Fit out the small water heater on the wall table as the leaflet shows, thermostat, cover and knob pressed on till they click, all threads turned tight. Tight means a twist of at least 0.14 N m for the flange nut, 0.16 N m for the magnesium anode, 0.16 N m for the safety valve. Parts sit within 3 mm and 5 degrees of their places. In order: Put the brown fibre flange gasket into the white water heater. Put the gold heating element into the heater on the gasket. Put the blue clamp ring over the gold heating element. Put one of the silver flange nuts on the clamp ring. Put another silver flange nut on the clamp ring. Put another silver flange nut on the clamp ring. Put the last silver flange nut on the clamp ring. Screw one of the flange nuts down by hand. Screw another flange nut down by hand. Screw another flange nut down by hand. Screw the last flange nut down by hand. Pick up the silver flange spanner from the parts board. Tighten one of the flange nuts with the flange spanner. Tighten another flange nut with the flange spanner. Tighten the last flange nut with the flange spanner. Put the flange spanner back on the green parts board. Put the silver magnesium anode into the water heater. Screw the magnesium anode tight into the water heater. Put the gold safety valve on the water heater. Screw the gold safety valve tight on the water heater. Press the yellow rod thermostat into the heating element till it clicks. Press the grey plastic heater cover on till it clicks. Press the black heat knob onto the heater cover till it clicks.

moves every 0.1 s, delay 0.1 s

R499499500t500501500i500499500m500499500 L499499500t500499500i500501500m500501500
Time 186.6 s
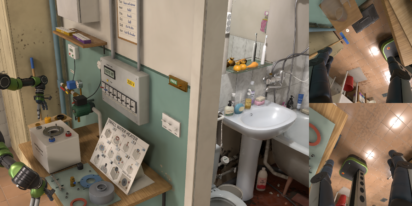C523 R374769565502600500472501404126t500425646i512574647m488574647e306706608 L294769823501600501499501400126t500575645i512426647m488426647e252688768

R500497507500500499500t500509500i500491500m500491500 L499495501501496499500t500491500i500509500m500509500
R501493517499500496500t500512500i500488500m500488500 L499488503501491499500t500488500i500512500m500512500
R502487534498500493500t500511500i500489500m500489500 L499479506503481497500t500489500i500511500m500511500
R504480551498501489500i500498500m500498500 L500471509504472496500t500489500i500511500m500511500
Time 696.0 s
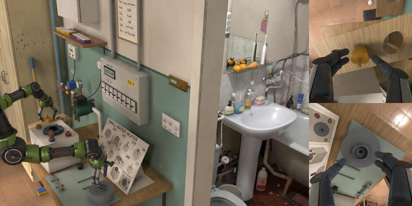C523 R433769622500600500466500406068t500457646i512542647m488542647e345702580 L322755770500600500591500541049t500534645i512467647m488467647e265693687

Lt500489500i500511500m500511500
Lt500496499i500504499m500503499
Lt500488496i500510497m500509497
Lt500480492i500516494m500515495
Lt500480492m500515495
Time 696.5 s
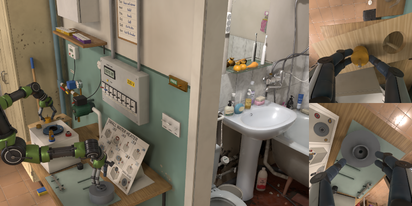C523 R433769622500600500466500406068t500457646i512542647m488542647e345702580 L322755770500600500591500541034t500526645i512474647m488475646e265693687

Lt500479492i500519494m500517495
Lt500480493
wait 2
L499496499
L499492499
L499484499
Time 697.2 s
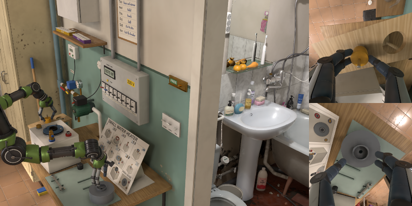C523 R433769622500600500466500406068t500457646i512542647m488542647e345702580 L322755770500600500591500541033t500525644i512474647m488475646e265693687

L499475499
L499462500
L499452500
L499445500
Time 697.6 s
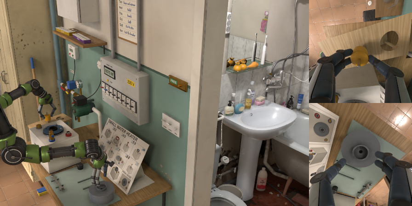C523 R433769623500600500466500406068t500457646i512542647m488542647e345702580 L322748770500600500591500541033t500525644i512474647m488475646e265693686

L499442499
L500440498500501500500
L501440495500503500500
L505447487500505500500
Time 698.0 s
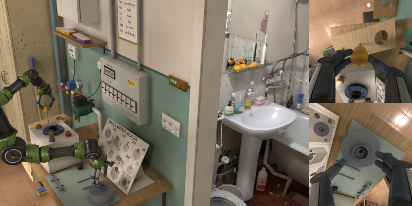C523 R433769622500600500466500406068t500457646i512542647m488542647e345702580 L322730770500600500591500541033t500525644i512474647m488475646e266693688

L510456474499507500500
L517464458499510500500
L523467445500513500500
L527469436500516500500
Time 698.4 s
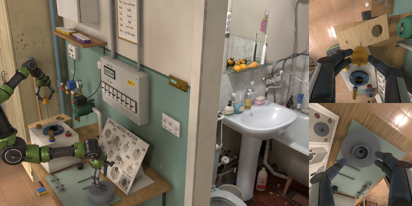C523 R433769623500600500466500406068t500457646i512542647m488542647e345702580 L325715764500600500594500535033t500525644i512474647m488475646e268692688

L530469432500517500500
L531473429499518500500
L531478429499518500500
L529484433499516500500
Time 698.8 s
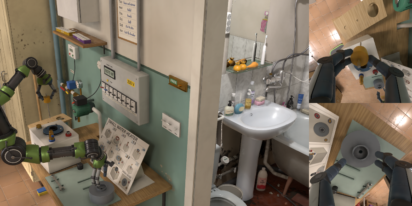C523 R433769622500600500466500406068t500457646i512542647m488542647e345702580 L334705743500600501598499518033t500525644i512474647m488475646e271694681

L526488439499514500500
L521492448499511500500
L517496457499509500500
L512504469500507500500
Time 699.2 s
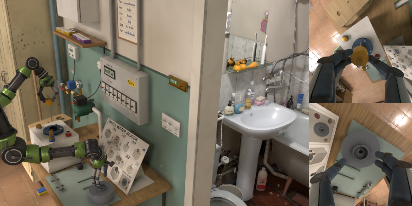C523 R433769622500600500466500406068t500457646i512542647m488542647e345702580 L343701723500600500600500501033t500525644i512474647m488475646e274695675

L508512480500506500500
L504519489
L501521494
L499516498
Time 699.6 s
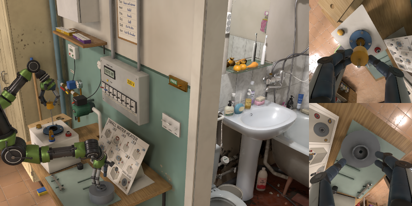C523 R433769622500600500466500406068t500457646i512542647m488542647e345702580 L347704715500600501600500494033t500525644i512474647m488475646e274696671

hold
hold
hold
hold
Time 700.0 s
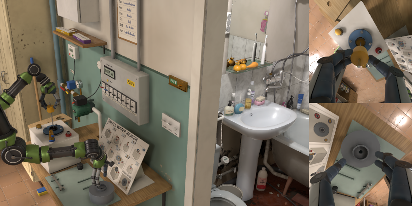C523 R433769622500600500466500406068t500457646i512542647m488542647e345702580 L347708715500600500600500494033t500525644i512474647m488475646e272697670

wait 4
L498499500
hold
hold
L499502499499500501500
L500505499499500502500t500481494m500518494
L500505499
hold
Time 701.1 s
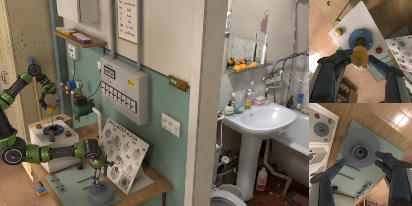C523 R433769622500600500466500406068t500457646i512542647m488542647e345702580 L347709715499600500600501494033t500525644i512474647m488475646e272697670

hold
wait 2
L499500499
L499501499501500500500
L499502499
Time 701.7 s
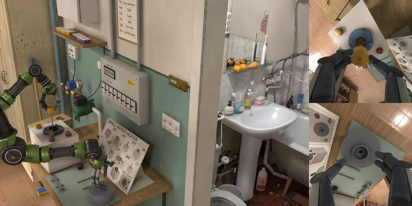C523 R433769622500600500466500406068t500457646i512542647m488542647e345702580 L348710715498600499600502494033t500525645i512475647m488475646e272697670

L499503499
L499504500
L499505500
hold
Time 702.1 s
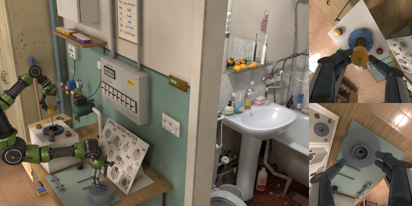C523 R433769622500600500466500406068t500457646i512542647m488542647e345702580 L348711714498600500600502494033t500525645i512475647m488475646e272697669

hold
L498500499
hold
hold
hold
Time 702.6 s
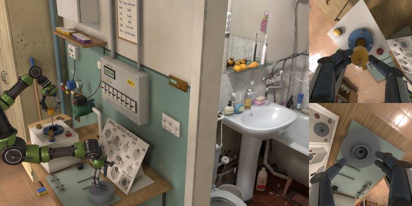C523 R433769622500600500466500406068t500457646i512542647m488542647e345702580 L348712714498600500600502494033t500525645i512475647m488475646e271698669

hold
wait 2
L499513500
L499527500
L498539500
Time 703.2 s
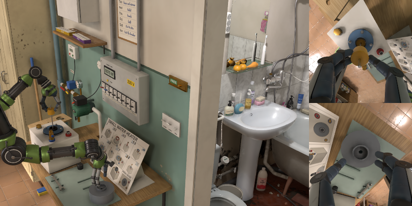C523 R433769622500600500466500406068t500457646i512542647m488542647e345702580 L348712714498600500600502494033t500525645i512475647m488475646e271698669

L498543499
L498543499
L498542499
L499536500
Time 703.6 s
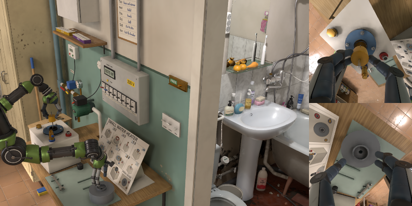C523 R433769622500600500466500406068t500457646i512542647m488542647e345702580 L348726714498600500600502494033t500525645i512475647m488475646e267699666

L499529500
L499521500
L499515499
L498509499
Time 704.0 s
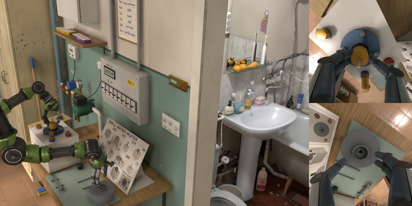C523 R433769622500600500466500406068t500457646i512542647m488542647e345702580 L348736715498600500600502494033t500525645i512475647m488475646e265700664

hold
hold
hold
hold
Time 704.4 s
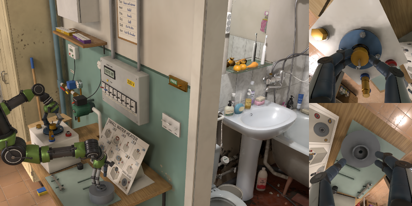C523 R433769622500600500466500406068t500457646i512542647m488542647e345702580 L348739714498600500600502494033t500525645i512475647m488475646e264701663

L499499500
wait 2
L499500500
L499502500
L499505500
L499507500
L499510500
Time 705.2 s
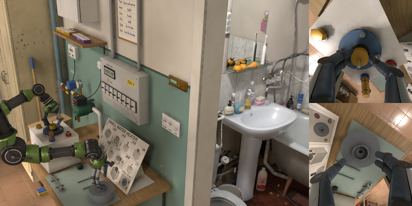C523 R433769622500600500466500406068t500457646i512542647m488542647e345702580 L348739714498600500600502494033t500525645i512475647m488475646e264701663

L498512500
L498514500
L498514500t500480493i500518495m500517496
hold
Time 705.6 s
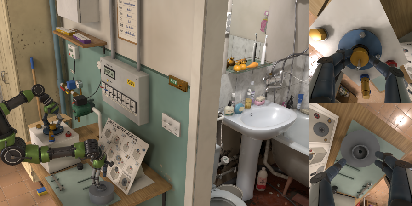C523 R432769622500600500466500406068t500457646i512542647m488542647e345702580 L348739714499600501600501494033t500525644i512475646m488475646e264700664

L498513500
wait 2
L498509500
L498504500
L498500500
L498496500
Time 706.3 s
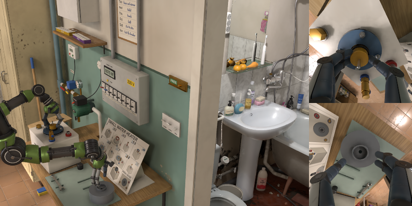C523 R433769622500600500466500406068t500457646i512542647m488542647e345702580 L348739714498600501600502494033t500524644i512474646m488474646e265700664

L498496500
hold
hold
hold
